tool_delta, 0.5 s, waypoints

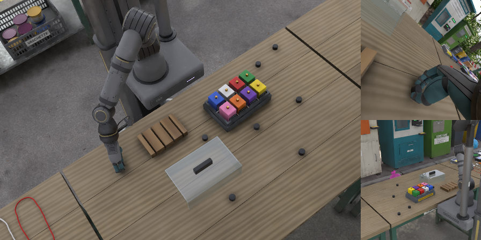R -342 1270 592, 0 100 0, 9 0 -100, 17, tips 13 24 104, 20 54 105, 5 54 105. Base. Camera 1285, -9 85 51, 99 10 0

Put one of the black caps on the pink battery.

R522495470500500500483t500509497i499496499m500496498 B500500500
